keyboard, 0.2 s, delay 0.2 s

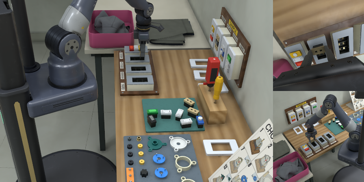R 44 856 1545, -1 100 0, 6 0 -100, 43. Base. Camera 943, 1 58 82, 100 -2 0

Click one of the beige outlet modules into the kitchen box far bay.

> f9 x10
